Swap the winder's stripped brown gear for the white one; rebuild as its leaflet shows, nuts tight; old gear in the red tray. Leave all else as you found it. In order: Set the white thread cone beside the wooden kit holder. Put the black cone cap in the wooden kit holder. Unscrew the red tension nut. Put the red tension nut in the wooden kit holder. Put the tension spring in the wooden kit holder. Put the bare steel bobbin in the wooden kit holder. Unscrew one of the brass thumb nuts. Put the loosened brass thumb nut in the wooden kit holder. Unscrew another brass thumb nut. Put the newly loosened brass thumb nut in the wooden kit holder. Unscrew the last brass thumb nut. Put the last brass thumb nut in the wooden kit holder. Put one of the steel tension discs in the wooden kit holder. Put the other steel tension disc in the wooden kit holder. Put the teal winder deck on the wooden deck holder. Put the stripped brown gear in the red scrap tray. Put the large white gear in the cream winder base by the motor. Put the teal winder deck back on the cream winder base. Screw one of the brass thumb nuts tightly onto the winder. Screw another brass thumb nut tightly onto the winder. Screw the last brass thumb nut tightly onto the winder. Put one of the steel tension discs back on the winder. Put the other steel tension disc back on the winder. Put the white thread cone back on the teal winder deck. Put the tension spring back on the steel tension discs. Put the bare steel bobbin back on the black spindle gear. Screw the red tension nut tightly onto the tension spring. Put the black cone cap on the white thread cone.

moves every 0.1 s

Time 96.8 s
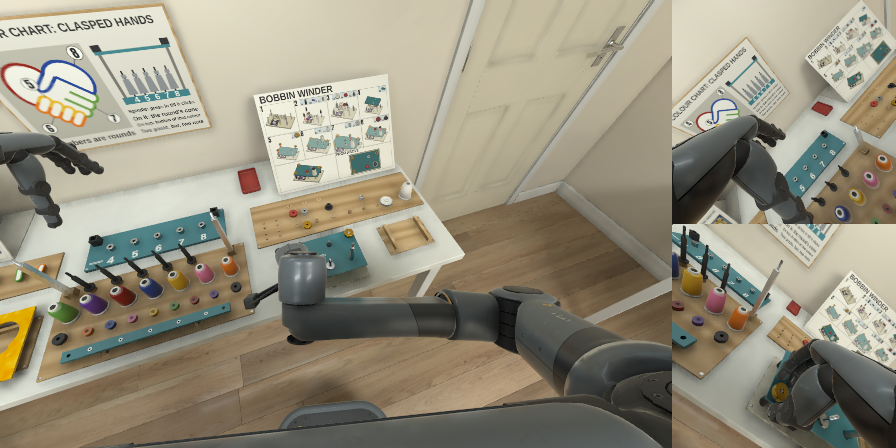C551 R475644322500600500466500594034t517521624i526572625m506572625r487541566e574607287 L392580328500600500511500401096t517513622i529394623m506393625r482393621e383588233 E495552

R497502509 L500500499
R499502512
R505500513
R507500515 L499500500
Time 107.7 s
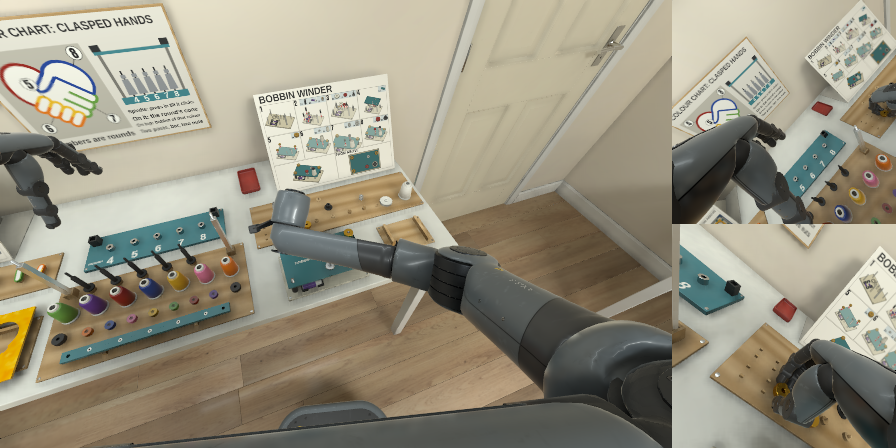C551 R463657368499600500466500594015t517532622i525564624m506563624r486543556e550598299 L392580327500600500511500401096t517513622i529394623m506393625r482393621e383588233 E495552

Rt500501500i500499500m500499500
Rt500499500i500501500m500501500
Rt500499500i500502500m500502500
Rt500499500i500503500m500502500
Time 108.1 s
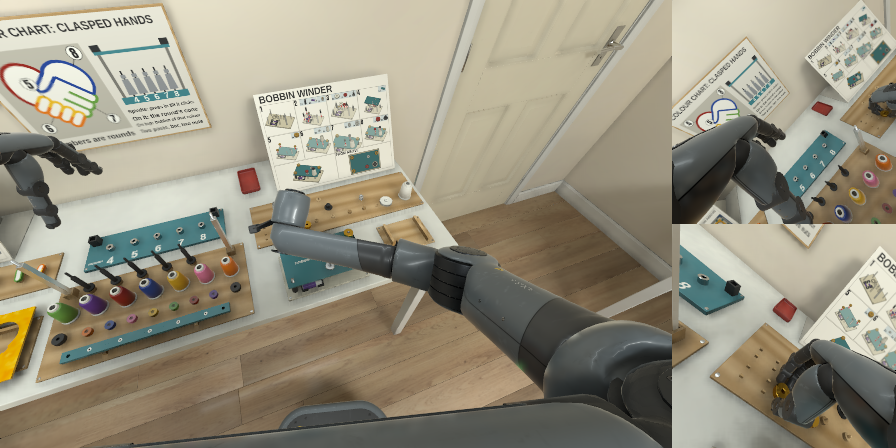C551 R464657368499600500466500594020t517529623i525566624m506565624r486543556e551598299 L392580327500600500511500401096t517513622i529394623m506393625r482393621e383588233 E495552

Rt500498500i500503500m500502500
Rt500493500i501506500m500506500r500499504
Ri500504500r500498506
Rr500498508
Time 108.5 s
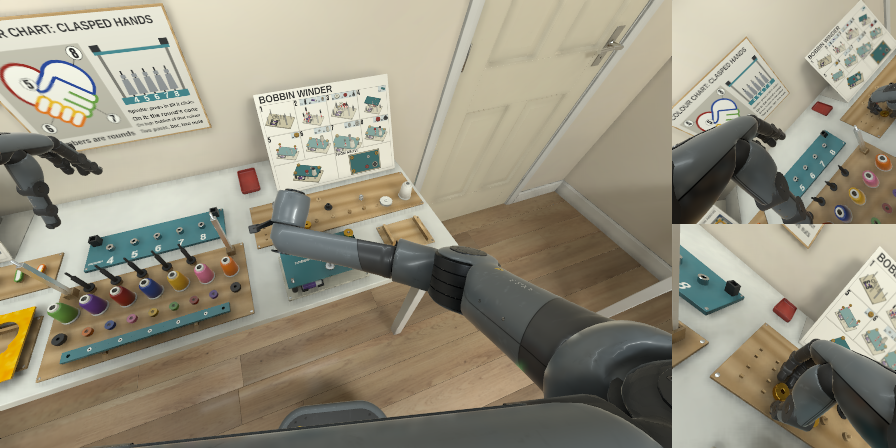C551 R464657368499600500466500594031t517524623i526571624m506570625r487541560e550598299 L392580327500600500511500401096t517513622i529394623m506393625r482393621e383588233 E495552

hold
R500495500r500500504
R500485500t500499501e505494505
R504475499
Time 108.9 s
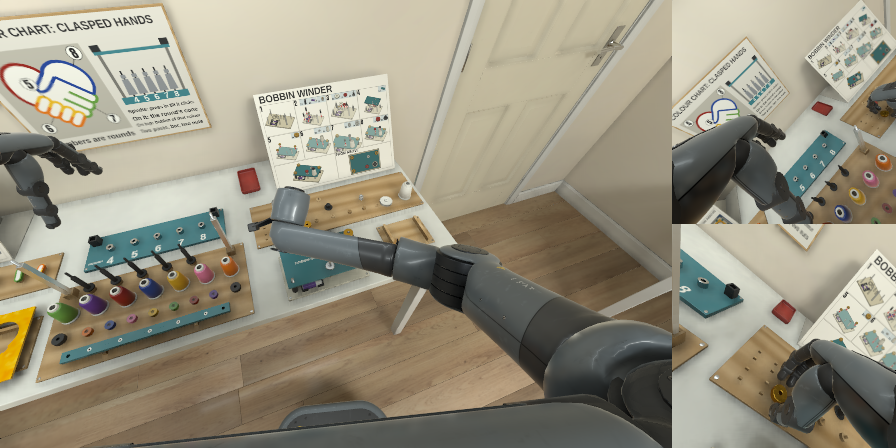C551 R463654368499600500466500594033t516522623i526571624m506572625r487540566e551597300 L392580327500600500511500401096t517513622i529394623m506393625r482393621e383588233 E495552

R511468497r500500501
R523470493
R536477489
R545483487e546500492
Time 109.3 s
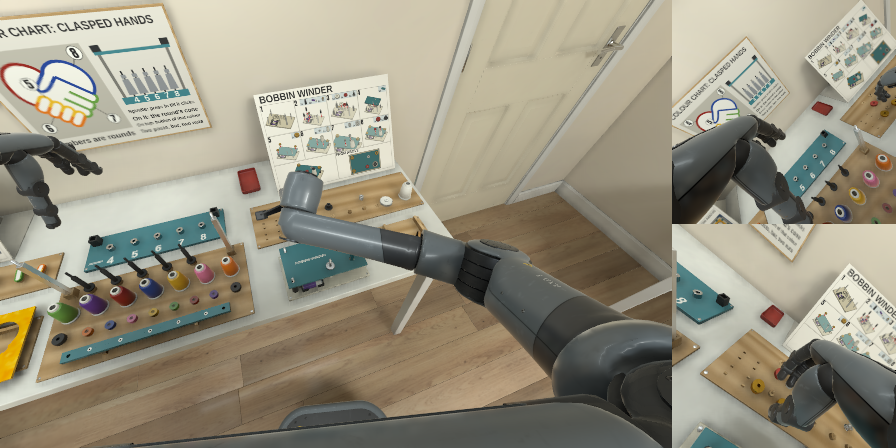C551 R473641365499600500466499594034t516521624i526571624m506572625r487540567e564596301 L392580327500600500511500401096t517513622i529394623m506393625r482393621e383588233 E495552

R548485487e548498489
R548486486e546497486
R548486486e545495483
R546491487e542494481
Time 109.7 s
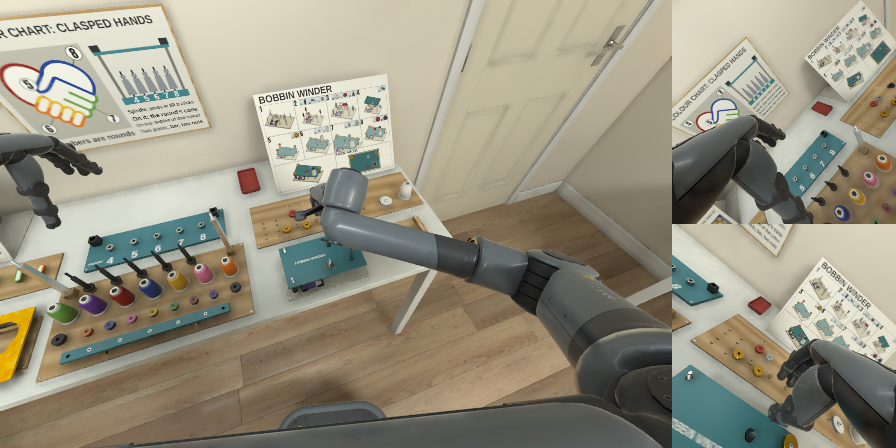C551 R494634360499600501466499594034t516521624i526571624m506572625r487540567e584595295 L392580327500600500511500401096t517513622i529394623m506393625r482393621e383588233 E495552

R543501488e538494479
R533512490
R516521495
R504524499
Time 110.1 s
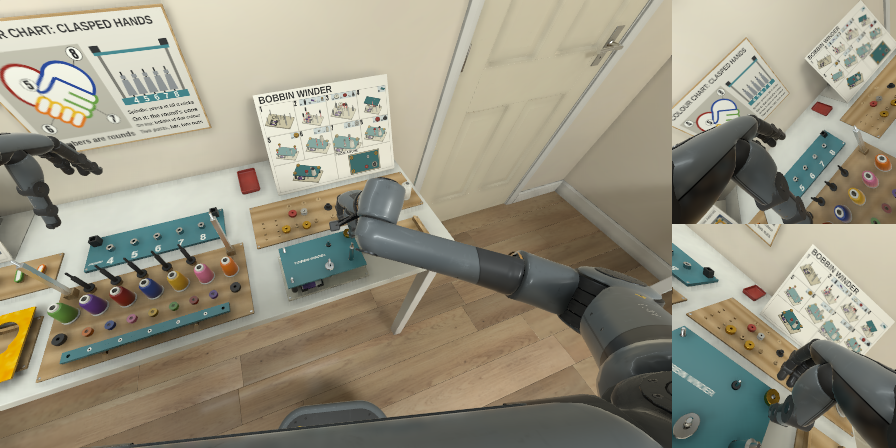C551 R507639356499600501466499594034t516521624i526571624m506572625r487540567e595594288 L391580327500600500511500401096t517513622i529394623m506393625r482393621e383588233 E495552

R500519500
R499511500
hold
R501501499
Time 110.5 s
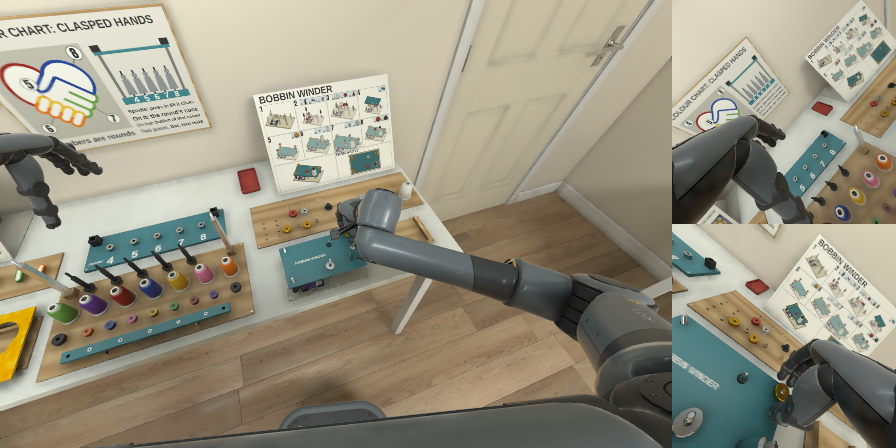C551 R508644356500600500466500594034t516521624i526571624m506572625r487540567e595596286 L392580327500600500511500401096t517513622i529394623m506393625r482393621e383588233 E495552

hold
R500500500
hold
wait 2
Rt500506500i500496500m500495500
